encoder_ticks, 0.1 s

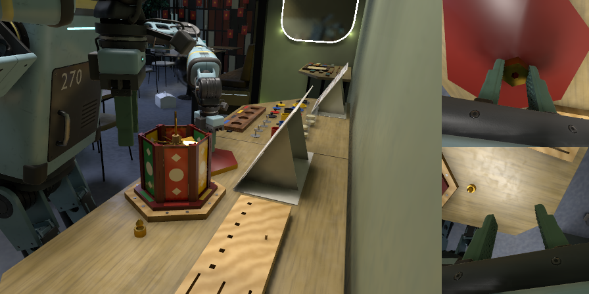R joints 145 72 -120 121 106 -93 33, 358 -362 310, -1 -1 -100, 23 -97 1, 50. L joints 102 44 -117 110 -101 64 -67, 408 219 59, 1 0 -100, 70 -72 0, 29. Torso joints 498. Base. Camera 533 -796 468, -7 93 -37, 99 9 4
3696,2868,679,3425,3251,985,2421,50,3209,2549,713,3303,898,2780,1287,29,498,0,0,2048

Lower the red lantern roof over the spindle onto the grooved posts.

3696,2868,679,3425,3251,985,2421,50,3216,2552,716,3309,903,2786,1286,0,498,0,0,2048
